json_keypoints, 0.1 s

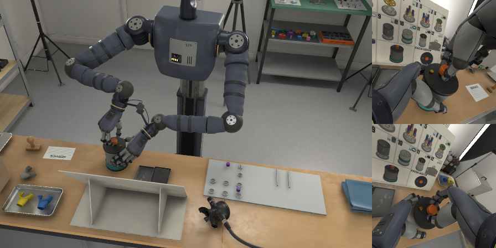R 493 -189 143, 1 1 -100, 93 -37 0, 26, tips 14 25 124, 24 66 125, 7 66 126, -9 40 59, -22 40 53. L 488 -184 76, 14 -83 -55, -99 -17 0, 96, tips 15 12 123, 21 -108 123, 4 -107 125, -12 -107 121, -29 -105 102. Base. Camera 1375 335 1112, -73 -18 -66, -26 96 3
{"right": {"points": [492.6, -189.7, 262.6, 471.8, -180.4, 142.5, 514.7, -197.5, 142.6], "thumb": [13.8, 24.9, 124.3], "index": [24.3, 66.1, 124.9], "middle": [6.6, 66.1, 126.0], "ring": [-9.3, 39.9, 58.8], "little": [-21.7, 39.6, 53.4]}, "left": {"points": [471.3, -85.4, 141.3, 430.9, -194.3, 75.9, 545.2, -174.5, 75.3], "thumb": [15.1, 11.5, 122.7], "index": [21.0, -108.3, 123.2], "middle": [4.2, -106.9, 124.9], "ring": [-12.5, -106.6, 121.3], "little": [-28.5, -105.1, 101.7]}, "base": [0.0, 0.0, 0.000]}

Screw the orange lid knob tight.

{"right": {"points": [492.6, -189.2, 262.2, 467.2, -178.5, 142.2, 518.6, -199.0, 142.2], "thumb": [14.5, 21.4, 124.3], "index": [24.3, 69.8, 125.5], "middle": [6.6, 72.2, 125.6], "ring": [-9.3, 39.9, 61.3], "little": [-21.2, 39.1, 55.8]}, "left": {"points": [470.6, -85.7, 141.5, 430.1, -194.5, 76.1, 544.4, -175.0, 75.6], "thumb": [15.2, 9.8, 123.5], "index": [21.0, -104.8, 124.3], "middle": [4.2, -105.5, 124.7], "ring": [-12.5, -104.8, 121.8], "little": [-28.4, -103.0, 103.0]}, "base": [0.1, 0.0, 0.000]}
